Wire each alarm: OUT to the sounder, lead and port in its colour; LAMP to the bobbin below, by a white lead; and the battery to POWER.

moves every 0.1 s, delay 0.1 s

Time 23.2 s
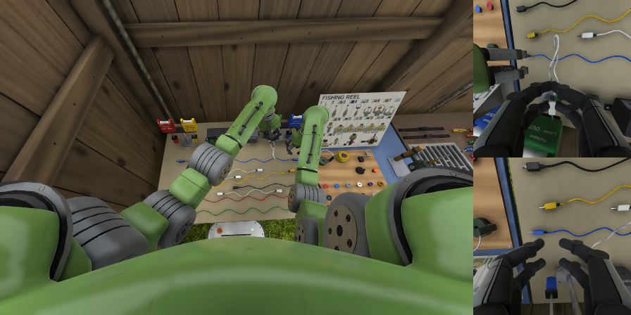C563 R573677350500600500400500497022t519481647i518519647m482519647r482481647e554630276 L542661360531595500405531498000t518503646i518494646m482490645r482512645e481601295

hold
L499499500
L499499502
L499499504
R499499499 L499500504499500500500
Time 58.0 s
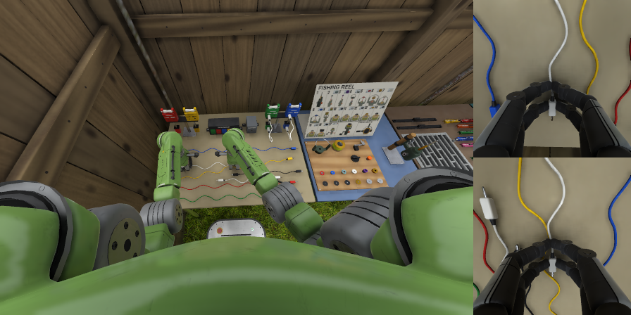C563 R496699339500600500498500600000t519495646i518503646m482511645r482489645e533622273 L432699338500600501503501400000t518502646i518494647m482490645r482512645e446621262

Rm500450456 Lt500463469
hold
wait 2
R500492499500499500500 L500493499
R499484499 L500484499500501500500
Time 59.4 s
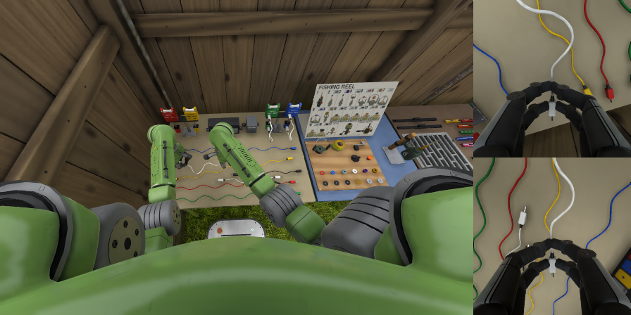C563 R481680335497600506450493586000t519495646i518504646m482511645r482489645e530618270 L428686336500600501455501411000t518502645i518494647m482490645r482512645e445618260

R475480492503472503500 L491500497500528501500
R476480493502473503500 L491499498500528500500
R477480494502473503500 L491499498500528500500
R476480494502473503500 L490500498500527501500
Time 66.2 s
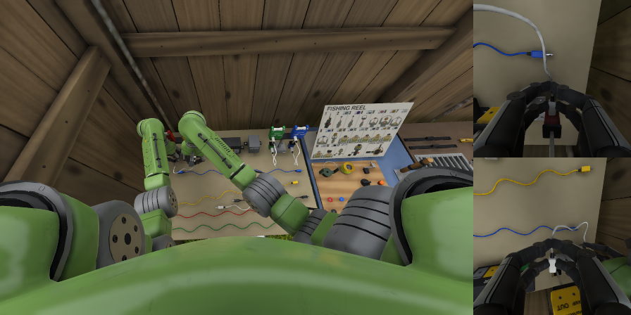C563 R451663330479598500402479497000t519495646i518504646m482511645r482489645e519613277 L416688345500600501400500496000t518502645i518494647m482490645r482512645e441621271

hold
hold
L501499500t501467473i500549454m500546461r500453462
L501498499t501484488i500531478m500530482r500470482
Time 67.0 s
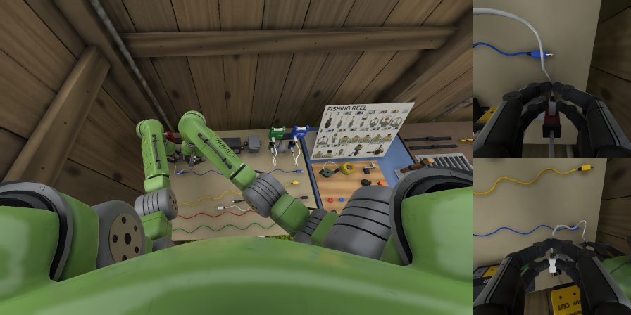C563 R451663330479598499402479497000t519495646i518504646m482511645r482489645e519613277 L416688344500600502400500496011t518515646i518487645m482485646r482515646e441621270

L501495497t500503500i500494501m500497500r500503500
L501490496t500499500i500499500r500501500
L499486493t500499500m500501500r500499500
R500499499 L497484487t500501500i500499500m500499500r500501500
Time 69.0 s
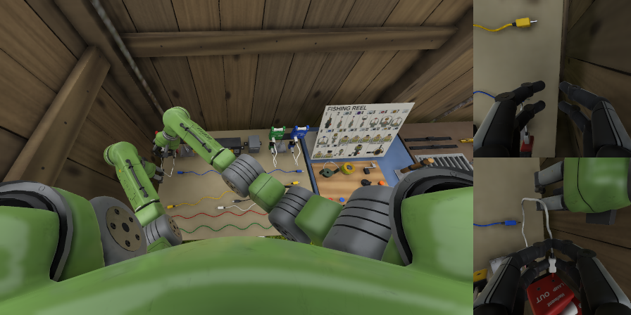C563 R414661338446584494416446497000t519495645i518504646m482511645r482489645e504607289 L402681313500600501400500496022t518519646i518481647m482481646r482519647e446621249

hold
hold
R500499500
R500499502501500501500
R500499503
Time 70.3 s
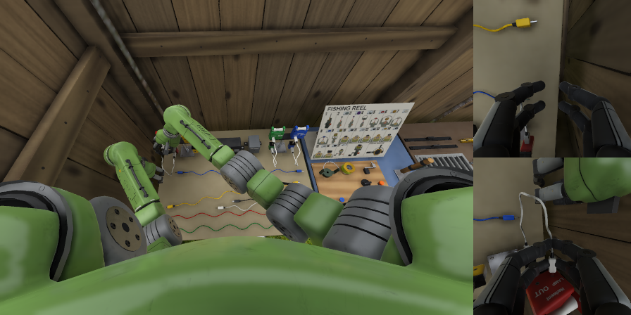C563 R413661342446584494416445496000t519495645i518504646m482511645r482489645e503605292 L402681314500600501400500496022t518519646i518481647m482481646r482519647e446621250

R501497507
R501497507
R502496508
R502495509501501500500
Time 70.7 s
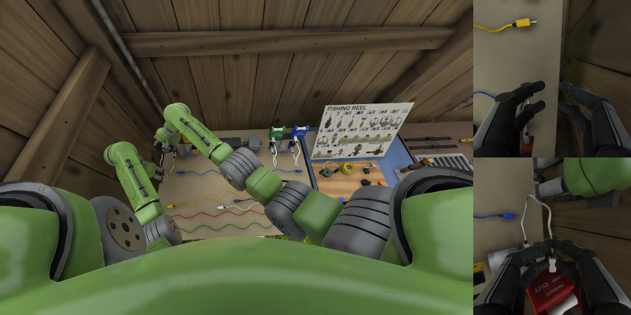C563 R413661344446584494416446496000t519495645i518504646m482511645r482489645e502604294 L402681314500600501400500496022t518519646i518481647m482481646r482519647e446621250

R501495511 L501500500
R501495511
R501496511
R501497510
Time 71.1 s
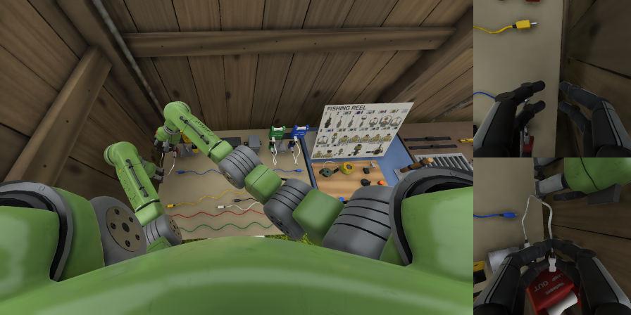C563 R413661345446584494416446496000t519495645i518504646m482511645r482489645e502603296 L402681314500600501400500496022t518519646i518481647m482481646r482519647e446621251

R501497507
R501498504
R501498502
hold
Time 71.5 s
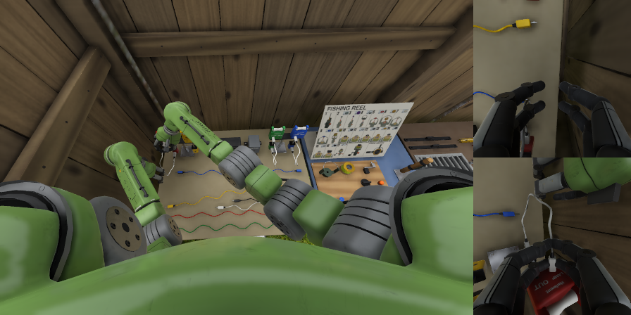C563 R413661345446584494416446496000t519495645i518504646m482511645r482489645e502604294 L402681314500600501400500496022t518519646i518481647m482481646r482519647e446621250

hold
R501498501i500450450r500550456
R501499499t499527481i500460467m500459471r500541471
R501499499500500500500t499506495i500487491m500483492r500517492
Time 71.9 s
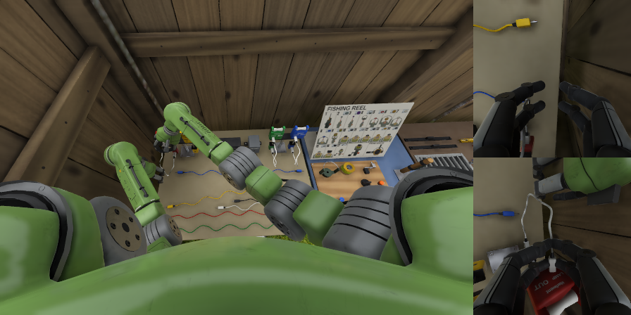C563 R413661344446584495416446496000t519495645i518504646m482511645r482489645e502604294 L402681314500600501400500496022t518519646i518481647m482481646r482519647e446621250

Rt500490501i500510500m500504501r500496501
Rt500488501i500515501m500507501r500494501
R501498499t500487502m500507501r500493501
R503495498t500494501i500508501
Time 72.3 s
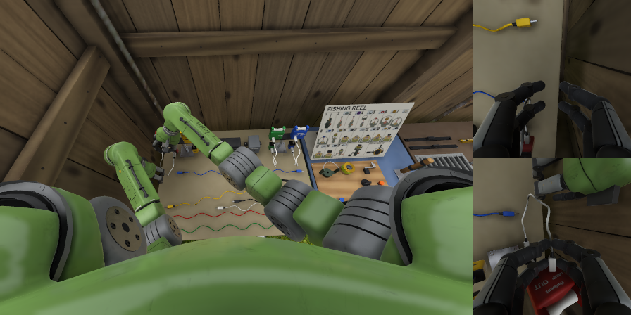C563 R413661344446584494416446496011t519485646i518513646m482515646r482485646e502604293 L402681313500600501400500496022t518519646i518481647m482481646r482519647e446621249

R507491497t500499500m500502500r500498500
R512487494500500499500m500499500r500501500
R514483490501500496500t500499500i500502500m500501500r500499500
R516483483502501491500t500499500r500499500
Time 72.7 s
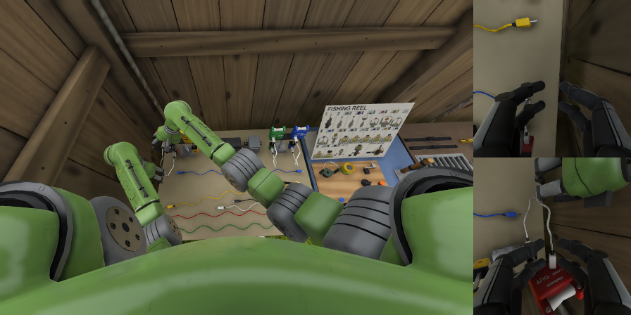C563 R417657343447585495415447496019t519482646i518517647m482518647r482482647e505605290 L402681313500600501400500496022t518519646i518481647m482481646r482519647e446621249

R518485477502501487500
R516490478502501486500
R511493483502501488500
R507496490501500493500
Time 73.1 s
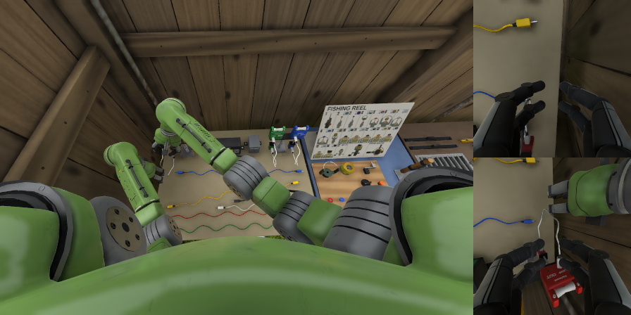C563 R423652335462593499407462496022t519481647i518519647m482519647r482481647e505603285 L402681314500600501400500496022t518519646i518481647m482481646r482519647e446621250

hold
hold
hold
B499500500
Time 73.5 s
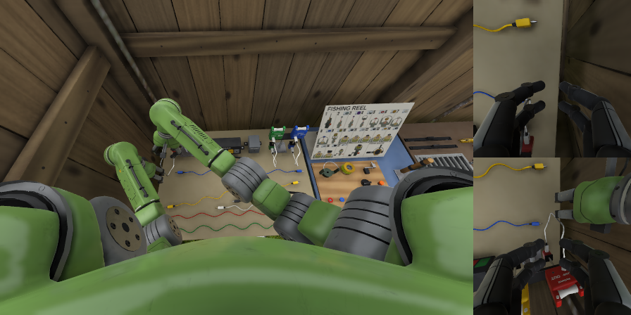C563 R424652333466594499406466496022t519481647i518519647m482519647r482481647e505603285 L402681313500600501400500496022t518519646i518481647m482481646r482519647e446621249

B491499500
B477498501
L501498496500500500500 B461497502
B451496503
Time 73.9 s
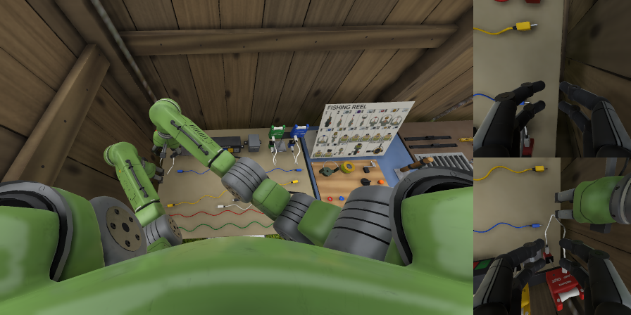C564 R425652331466594498406466496022t519481647i518519647m482519647r482481647e505603278 L402682311500600500400500496022t518519646i518481647m482481646r482519647e447621243

B447496503
B450496502
B460497501
L500502507 B477498501
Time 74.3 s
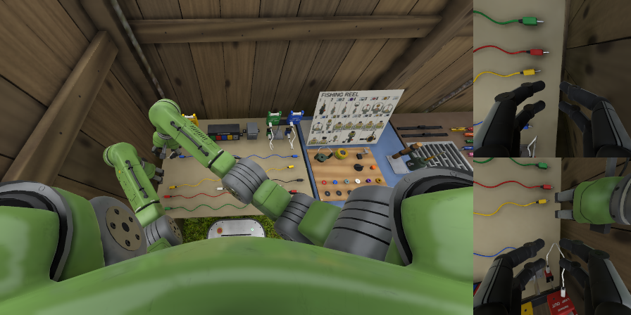C563 R424651334466594500406466496022t519481647i518519647m482519647r482481647e504603286 L402681315500600502400500496022t518519646i518481647m482481646r482519647e446622251

hold
hold
hold
hold
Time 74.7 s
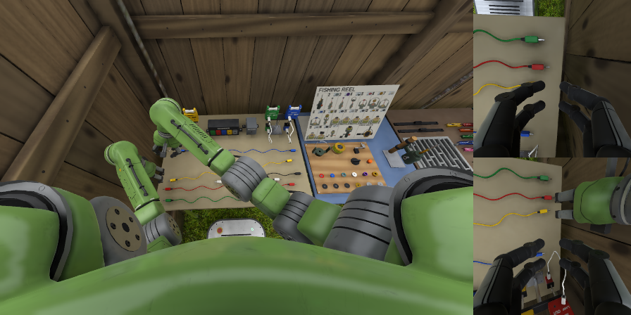C563 R424652334466594499406466496022t519481647i518519647m482519647r482481647e504603285 L402682314500600500400500496022t518519646i518481647m482481646r482519647e446621250

hold
hold
hold
hold
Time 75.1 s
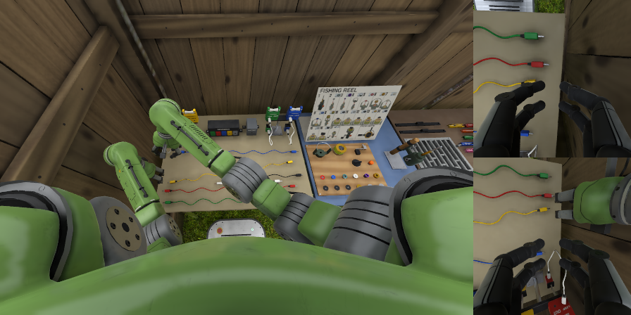C563 R424651333466594499406466496022t519481647i518519647m482519647r482481647e504603285 L402681313500600501400500496022t518519646i518481647m482481646r482519647e446621250

hold
hold
R512500501500503499500 L503493502500497500500
R526499500500507499500 L505486503500494500500
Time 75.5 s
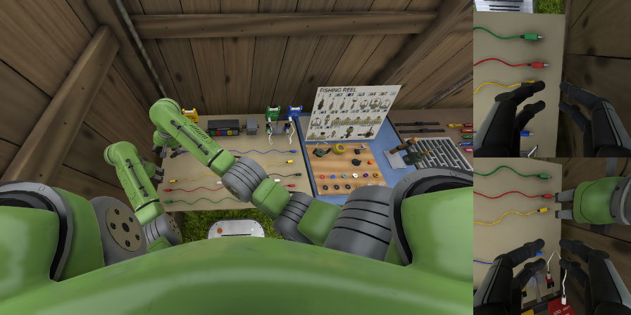C563 R425652333466594499406466497022t519481647i518519647m482519647r482481647e506603284 L402681313500600500400500495022t518519646i518481647m482481646r482519647e446621249

R541500502500511498500 L507480507500491500500
R551502505500515497500 L509476511500488500500
R557503507500517496500 L510478514500485500500
R560503509499518496500 L510482516500484500500
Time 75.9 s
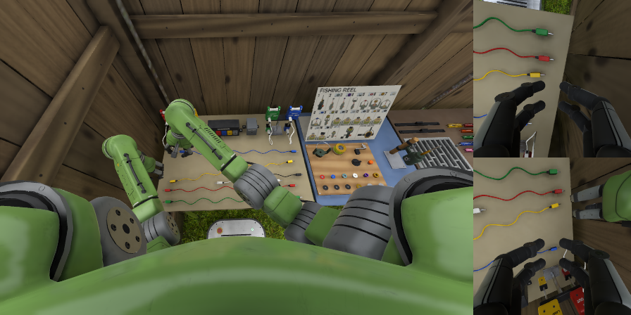C563 R443652336469595505406469514022t519481647i518519647m482519647r482481647e518608279 L405673318500600501402500480022t518519646i518481647m482481646r482519647e445617253

R561503510498519496500 L510487516500484500500
R561502509498520495500 L510491515500484500500
R561502508498519495500 L510493515501484500500
R561502509498519496500 L510493515501484500500e497498511
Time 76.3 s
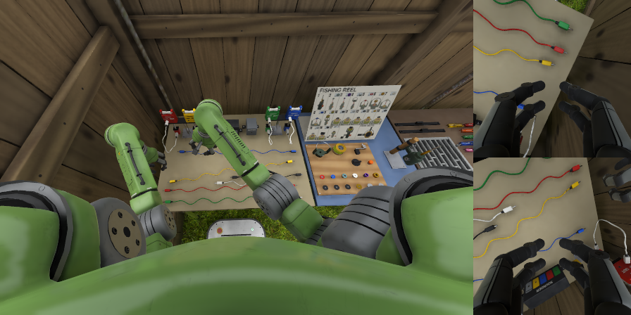C563 R468653340477597510412475540022t519481647i518519647m482519647r482481647e530610273 L409668325500600500410500457022t518519646i518481647m482481646r482519647e443613256

R562503510498519496500 L509493515500484500500e497500512
R562503510498519496500 L510494516500484500500e497499513
R561502510497519496500e515503496 L510494516500484499500
R561502510497519496500e513502499 L509494516501484499500
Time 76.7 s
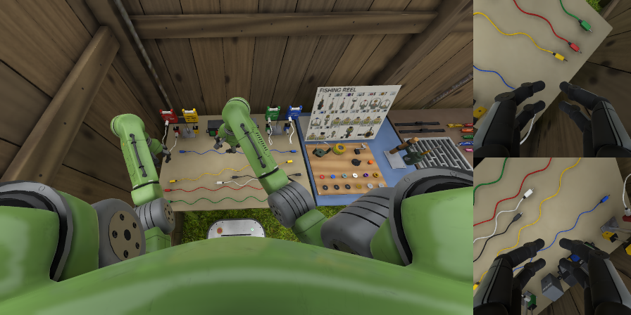C563 R495655344485598512426480564022t519481647i518519647m482519647r482481647e538612269 L412666332500600500422500437022t518519646i518481647m482481646r482519647e442613262

R561503511497519496500 L509493516501484500500
R561503511497519496500 L509494515500484500500
R561503510496519497500 L509494516500484500500
R561502511496519497500 L509493516500484500500
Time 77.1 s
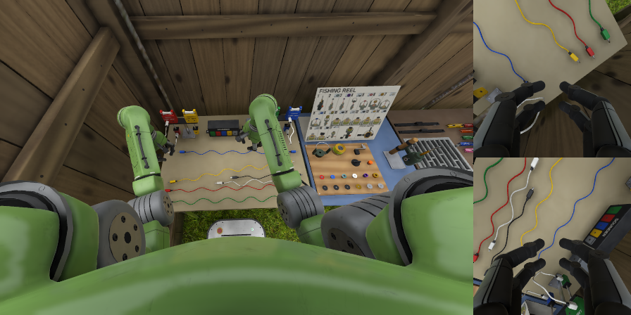C563 R521657349492599511446487583022t519481647i518519647m482519647r482481647e543611269 L416664339500600500440500420022t518519646i518481647m482481646r482519647e441610267

R561502511497519497500 L509493516501484500500
R561502511497519498500 L508494517501484500500
R561502511497518498500 L508494516500484500500
R560502511496518498500 L508494516500484500500
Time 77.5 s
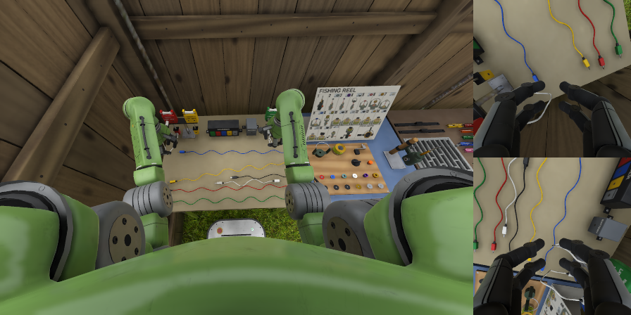C563 R547658354497600506471493595022t519481647i518519647m482519647r482481647e549609274 L420662347500600501461501408022t518519646i518481647m482481646r482519647e441606273

R560503511497516498500 L508495516501484500500
R561504511497514499500 L508499517501484500500
R559510510498512499500e521502522 L507510516500486500500e500497509
R553519509499510499500 L506521514500488500500
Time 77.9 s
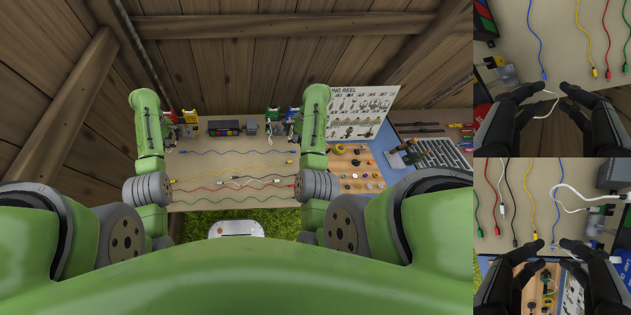C563 R573660358499600501493499600022t519481647i518519647m482519647r482481647e557607284 L423661354500600501484501401022t518519646i518481647m482481646r482519647e441604279

R534536505499506499500e511504510 L505529510500492499500e500513511
R515550502 L503532507501495500500
R503559500 L502534505501496500500
R497557500501500499500 L502532505501497500500
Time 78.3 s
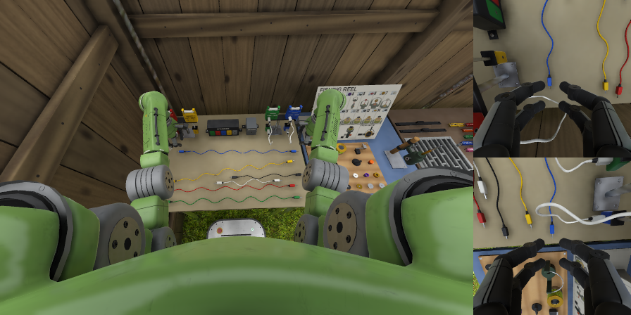C563 R585676360499600499501501600022t519481647i518519647m482519647r482481647e561610287 L425672359500600500495500400022t518519646i518481647m482481646r482519647e440608283

R488547499 L502528505501497500500
R479533500 L502523504
R475517500 L502517502500498500500
R478506499 L501512501
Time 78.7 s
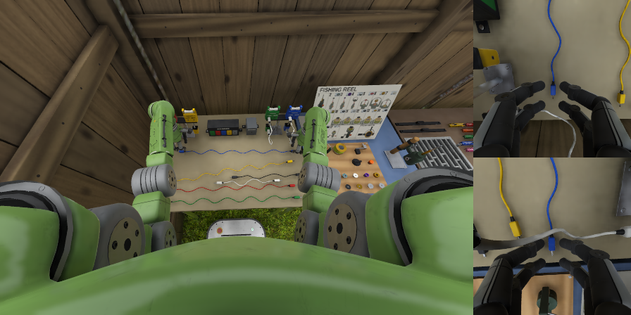C563 R579694360499600499501501600022t519481647i518519647m482519647r482481647e558616287 L426684361500600500499500400022t518519646i518481647m482481646r482519647e440611286

R487500499 L500506500
L500501499501500500500
hold
R500500499 L500499499
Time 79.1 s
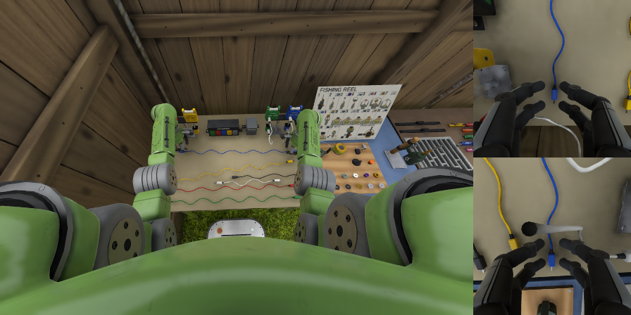C563 R575694360500600500501500600022t519481647i518519647m482519647r482481647e557616287 L426687361500600500500500400022t518519646i518481647m482481646r482519647e441611286

hold
hold
R499499499 L499499499
hold
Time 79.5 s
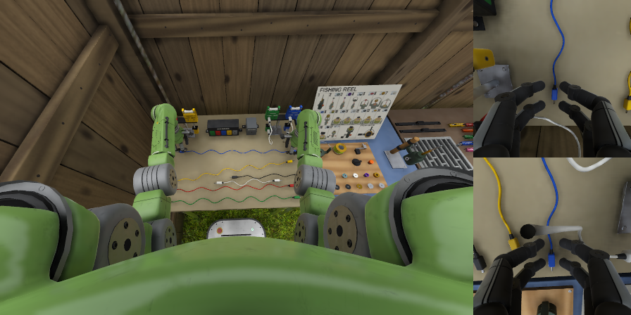C563 R575694360500600500501500600022t519481647i518519647m482519647r482481647e557616286 L426687361500600501500501400022t518519646i518481647m482481646r482519647e440611286

Re499510498 L499499499
R499500499
Re499506499
R500499499
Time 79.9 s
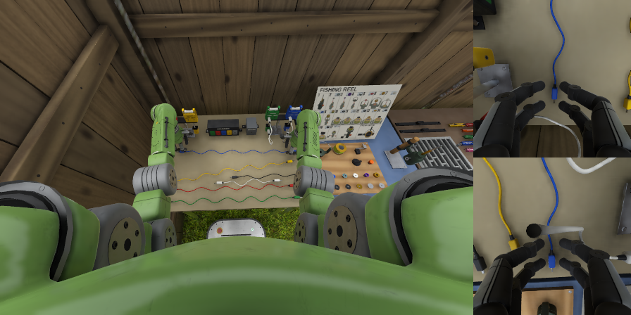C563 R575695360500600500501500600022t519481647i518519647m482519647r482481647e557618286 L426687362500600501500501400022t518519646i518481647m482481646r482519647e440611286

L500500498
R500501499 L500505497
R500502498 L501510496
R500504498500499500500 L501515496
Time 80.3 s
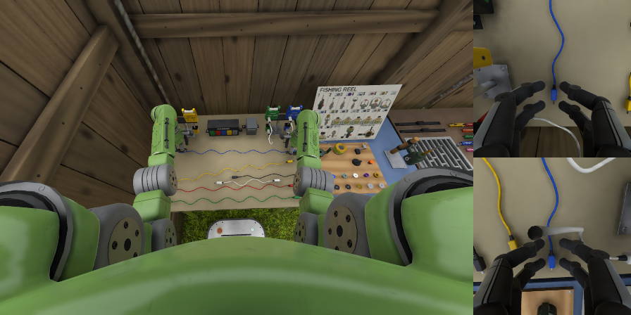C563 R575695360500600500501500600022t519481647i518519647m482519647r482481647e557618286 L426689361500600501500501400022t518519646i518481647m482481646r482519647e440612286

R501505498 L501517497
R500504499 L501517497
R500503499 L501514498
R500502499 L500510499
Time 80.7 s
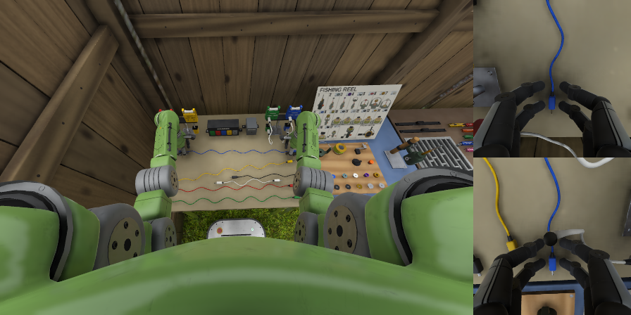C563 R575697360500600500500500600022t519481647i518519647m482519647r482481647e557619286 L426696360500600500500500400022t518519646i518481647m482481646r482519647e441615286

R500502499 L500506499
L500503499
hold
hold
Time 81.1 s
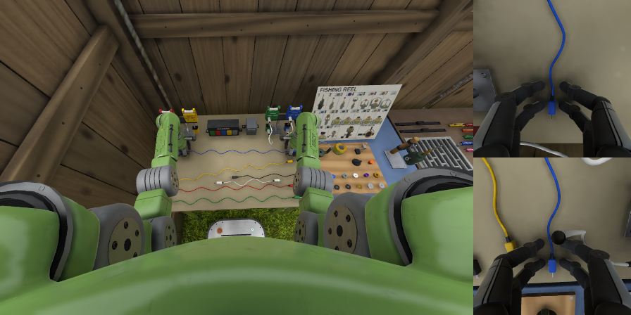C563 R575698360500600500500500600022t519481647i518519647m482519647r482481647e557619286 L426698360500600501500501400022t518519646i518481647m482481646r482519646e440615286

Rt500503500i500497500m500497500r500503500 Lt500498500i500503500m500502500r500497500
Rt500505500i500495500m500495500r500506500 Lt500496500i500505500m500504500r500495500
Ri500495500m500495500 Lm500504500
Rt500505500i500495500m500494500r500506500 Lt500496500i500505500m500505500r500495500
Rt500505500i500495500m500494500r500506500 Lt500496500i500505500m500505500r500495500
